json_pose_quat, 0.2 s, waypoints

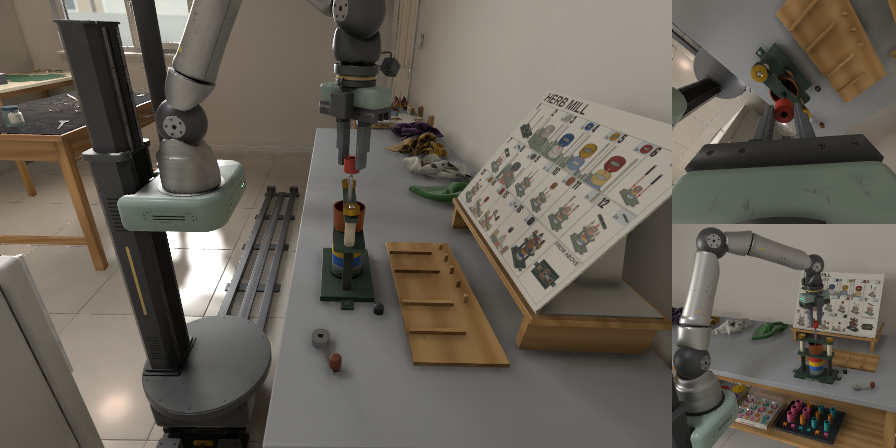R 435 -283 1043, 0 0 -100, 77 -64 0, 27. Base. Camera 398 -891 1240, 2 88 -47, 100 -1 3
{"arm": {"position": [0.435, -0.283, 1.043], "rotation": [0.001, 0.905, 0.425, 0.001], "gripper": 0.027}, "base": [0.000, 0.000, 0.000]}

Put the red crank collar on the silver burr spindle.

{"arm": {"position": [0.435, -0.283, 1.037], "gripper": 0.019}}
